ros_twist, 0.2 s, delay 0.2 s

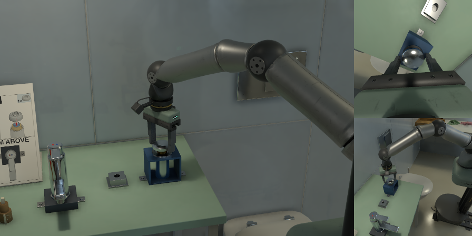R 597 395 114, 1 0 -100, 84 55 0, 69. Camera -838 687 898, 88 -21 -43, -23 -97 0

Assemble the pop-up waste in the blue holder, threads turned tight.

twist: {linear: {x: 0.000, y: 0.003, z: 0.001}, angular: {x: 0.00, y: -0.01, z: -0.02}}
gripper: {position: 0.045}
